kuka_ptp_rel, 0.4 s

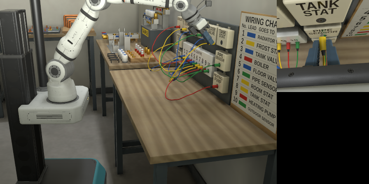R joints 15 28 69 22 49 -35, 770 -127 292, 63 12 -77, 19 -98 0, 12. Torso joints 333. Base. Camera 417 -1463 526, 2 94 -33, 100 -2 0

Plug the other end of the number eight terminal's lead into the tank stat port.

PTP_REL {A1 -1.01, A2 4.06, A3 -6.87, A4 -1.54, A5 2.26, A6 2.54}
GRIP(0.1)
